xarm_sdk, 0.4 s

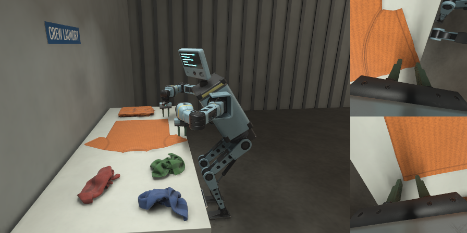R 446 -274 846, 0 0 -100, 100 1 0, 35. L 333 229 847, 0 0 -100, -100 0 0, 35. Base. Camera 452 1854 1489, -4 -95 -29, -100 5 -2
right.set_servo_cartesian([446.3, -274.2, 845.9, 179.9, -0.2, 90.7])
right.set_gripper_position(272)
left.set_servo_cartesian([332.7, 228.8, 847.1, 179.9, 0.0, -90.0])
left.set_gripper_position(269)
base.move(0.0, 0.0, 0.0)

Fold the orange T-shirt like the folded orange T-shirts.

right.set_servo_cartesian([445.9, -274.4, 842.0, 179.8, -0.2, 90.8])
left.set_servo_cartesian([332.8, 229.4, 842.8, 179.9, 0.0, -89.8])
base.move(-0.1, -0.1, 0.0)
